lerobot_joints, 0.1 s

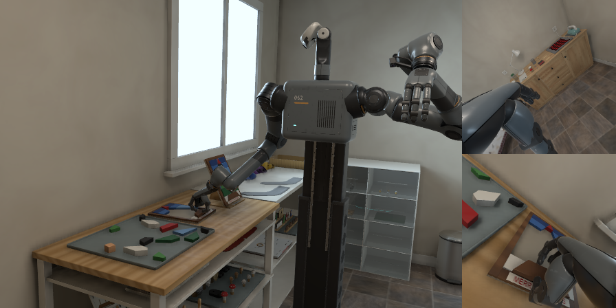R joints -51 12 9 103 -19 -52 95, 110 -541 33, 1 1 -100, -4 -100 -1, 13, tips 18 26 108, 26 65 109, 6 45 65, -13 42 58. L joints 11 73 23 129 74 -97 34, 479 371 558, 0 0 -100, -100 0 0, 96, tips 17 13 122, 29 -106 123, 6 -107 125, -18 -107 121. Torso joints 866. Base. Camera 1663 438 603, -87 -46 -15, -47 88 3
{"right_j1.pos": -51.1, "right_j2.pos": 12.5, "right_j3.pos": 9.3, "right_j4.pos": 103.2, "right_j5.pos": -19.3, "right_j6.pos": -51.5, "right_j7.pos": 94.6, "right_grip.pos": 13, "right_thumb_x.pos": 18.0, "right_thumb_y.pos": 25.8, "right_thumb_z.pos": 107.9, "right_index_x.pos": 25.6, "right_index_y.pos": 65.4, "right_index_z.pos": 108.9, "right_middle_x.pos": 5.6, "right_middle_y.pos": 44.7, "right_middle_z.pos": 64.7, "right_ring_x.pos": -13.5, "right_ring_y.pos": 42.4, "right_ring_z.pos": 58.1, "left_j1.pos": 11.3, "left_j2.pos": 72.9, "left_j3.pos": 23.1, "left_j4.pos": 128.9, "left_j5.pos": 74.0, "left_j6.pos": -97.4, "left_j7.pos": 33.6, "left_grip.pos": 100, "left_thumb_x.pos": 16.9, "left_thumb_y.pos": 12.7, "left_thumb_z.pos": 121.9, "left_index_x.pos": 29.1, "left_index_y.pos": -106.0, "left_index_z.pos": 123.5, "left_middle_x.pos": 5.6, "left_middle_y.pos": -106.9, "left_middle_z.pos": 124.6, "left_ring_x.pos": -18.0, "left_ring_y.pos": -107.0, "left_ring_z.pos": 121.0, "t1.pos": 866.0, "forward.pos": 0.0, "left.pos": 0.0, "turn_left.pos": 0.0}

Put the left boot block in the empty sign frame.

{"right_j1.pos": -50.8, "right_j2.pos": 12.4, "right_j3.pos": 9.3, "right_j4.pos": 102.7, "right_j5.pos": -19.5, "right_j6.pos": -51.4, "right_j7.pos": 94.7, "right_grip.pos": 0, "right_thumb_x.pos": 18.2, "right_thumb_y.pos": 28.0, "right_thumb_z.pos": 106.6, "right_index_x.pos": 25.6, "right_index_y.pos": 60.4, "right_index_z.pos": 106.6, "right_middle_x.pos": 5.6, "right_middle_y.pos": 44.2, "right_middle_z.pos": 65.3, "right_ring_x.pos": -13.4, "right_ring_y.pos": 42.4, "right_ring_z.pos": 58.0, "left_j1.pos": 11.3, "left_j2.pos": 72.9, "left_j3.pos": 23.1, "left_j4.pos": 128.9, "left_j5.pos": 74.0, "left_j6.pos": -97.4, "left_j7.pos": 33.6, "left_grip.pos": 100, "left_thumb_x.pos": 16.9, "left_thumb_y.pos": 12.7, "left_thumb_z.pos": 121.9, "left_index_x.pos": 29.1, "left_index_y.pos": -106.0, "left_index_z.pos": 123.5, "left_middle_x.pos": 5.6, "left_middle_y.pos": -106.9, "left_middle_z.pos": 124.6, "left_ring_x.pos": -18.0, "left_ring_y.pos": -107.0, "left_ring_z.pos": 121.0, "t1.pos": 866.0, "forward.pos": 0.0, "left.pos": 0.0, "turn_left.pos": 0.0}
